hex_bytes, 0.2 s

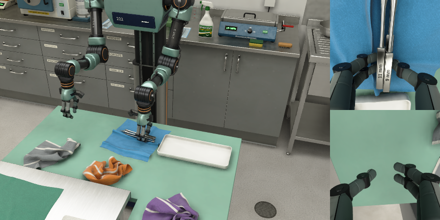R -445 951 1420, 0 100 -1, -31 -1 -95, 31, tips 0 -24 145, 12 24 147, -12 24 146. L -84 1016 1318, 0 100 0, 44 0 90, 20, tips 0 18 145, 12 -19 146, -12 -19 146. Base. Camera 1884, 1 55 84, 100 -1 0

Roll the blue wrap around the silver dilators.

800800800800800800BF7800800800800800800800800800800806815800800800F5E800800800800800800800800800800800800
